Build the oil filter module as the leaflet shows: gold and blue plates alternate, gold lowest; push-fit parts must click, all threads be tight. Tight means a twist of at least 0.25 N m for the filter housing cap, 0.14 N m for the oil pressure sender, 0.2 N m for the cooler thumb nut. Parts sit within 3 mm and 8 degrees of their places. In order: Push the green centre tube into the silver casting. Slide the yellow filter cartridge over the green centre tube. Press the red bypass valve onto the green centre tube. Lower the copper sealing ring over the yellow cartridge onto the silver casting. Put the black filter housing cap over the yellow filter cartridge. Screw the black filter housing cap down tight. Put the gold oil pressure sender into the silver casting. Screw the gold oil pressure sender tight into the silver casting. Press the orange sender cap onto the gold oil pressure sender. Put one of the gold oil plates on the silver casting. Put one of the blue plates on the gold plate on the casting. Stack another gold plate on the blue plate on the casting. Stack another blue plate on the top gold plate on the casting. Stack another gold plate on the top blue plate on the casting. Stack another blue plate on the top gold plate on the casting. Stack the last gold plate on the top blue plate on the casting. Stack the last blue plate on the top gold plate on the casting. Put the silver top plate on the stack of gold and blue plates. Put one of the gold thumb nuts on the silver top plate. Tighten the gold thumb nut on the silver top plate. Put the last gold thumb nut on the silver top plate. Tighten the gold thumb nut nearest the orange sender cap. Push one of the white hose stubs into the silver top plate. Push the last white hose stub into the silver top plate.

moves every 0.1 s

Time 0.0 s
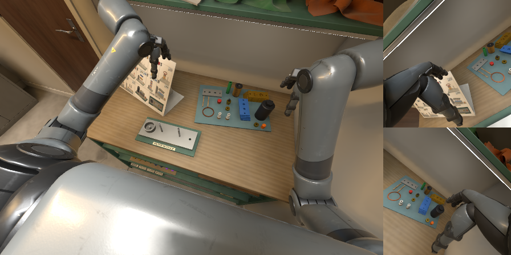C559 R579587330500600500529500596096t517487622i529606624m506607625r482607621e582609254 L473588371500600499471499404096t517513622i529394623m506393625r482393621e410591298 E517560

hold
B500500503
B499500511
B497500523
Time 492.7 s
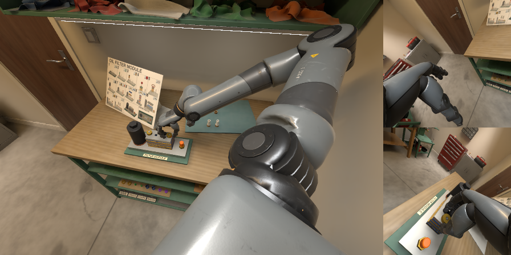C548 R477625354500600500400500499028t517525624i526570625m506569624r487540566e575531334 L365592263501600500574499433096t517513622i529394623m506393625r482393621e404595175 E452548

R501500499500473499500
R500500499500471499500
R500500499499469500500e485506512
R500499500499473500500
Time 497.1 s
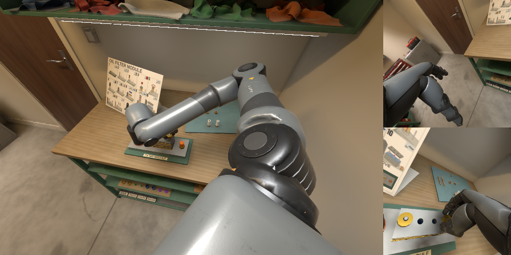C548 R476626354500600500561500579021t516528624i525565624m506567625r486543557e545557349 L365592263501600500574499433096t517513622i529394623m506393625r482393621e405595175 E452548

R501500498499449500500t500496500i500503500m500503500e534477493
R501500497500445500500
R501500497500445501500i500502500m500500499r500499503
R501501498500445501500i500502500m500499500r500499505
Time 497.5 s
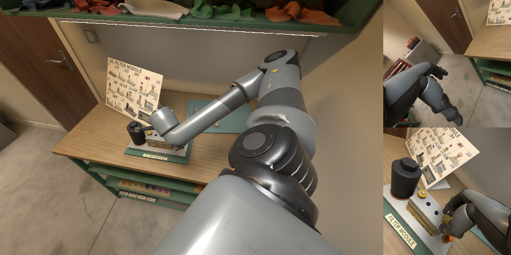C548 R475626354500600500484500599027t516525624i525568624m506569624r487542558e561547344 L365592263501600500574499433096t517513622i529394623m506393625r482393621e404595175 E452548

R501500498500444500500t501500500r500499505
R502500498499444500500r500499505
R502500499499450501500r500499505
R502500500499458501500r500499504
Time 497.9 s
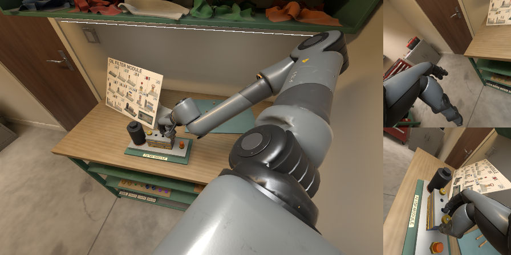C548 R476626353501600501420500560027t517525624i526569624m506569625r487541565e574534335 L365592263501600500574499433096t517513622i529394623m506393625r482393621e404595175 E452548

R502501500499464501500
R501500501499468501500
R501500501499472501500
R501499501500475500500
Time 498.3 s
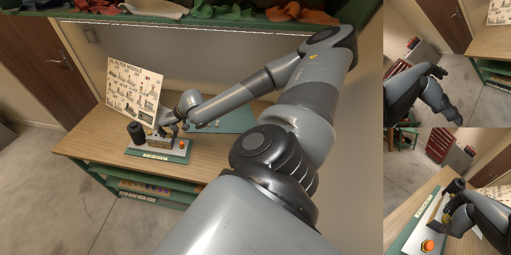C548 R477626354500600500402500518027t517525624i526569624m506569625r487541566e575531333 L365592263501600500574499433096t517513622i529394623m506393625r482393621e404595175 E452548

R501500500500476500500
R501500499500476500500
R501500499500474500500
R500500500500471499500
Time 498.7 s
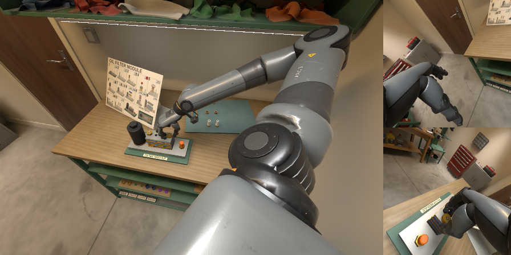C548 R477626354500600501402500481027t517525624i526569624m506569625r487541566e573532335 L365592263501600500574499433096t517513622i529394623m506393625r482393621e404595175 E452548

R500500500499470499500
R500499499499472500500
R500499499499483500500
R501500499500494500500
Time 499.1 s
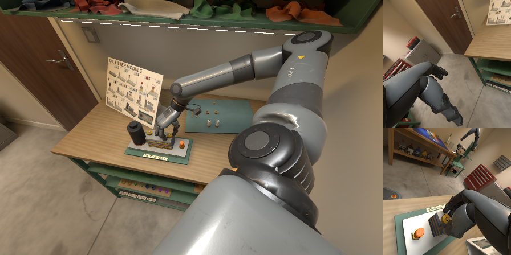C548 R477626354500600500413500451027t517525624i526569624m506569625r487541566e568535339 L365592263501600500574499433096t517513622i529394623m506393625r482393621e405595175 E452548

R501500500
hold
Rt500503500i500497500m500496500
R500500500500501499500t500505500i500496500m500494500
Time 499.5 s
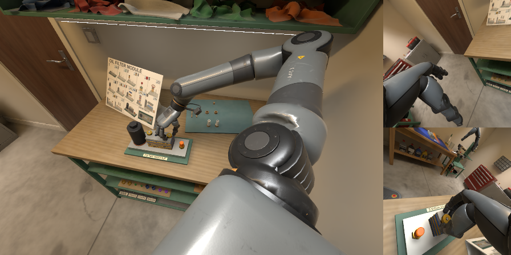C548 R477626354500600500413500451024t517526624i525567624m506566625r487541566e568535339 L365592263501600500574499433096t517513622i529394623m506393625r482393621e404595175 E452548

R500500500500502499500t500505500i500496500m500494500
R500500500500503500500t500504500i500496500m500499500
R500500500500506500500t500507498i500497499m500496498
R500500500500515500500t502520493i499492497m500490495r500500497
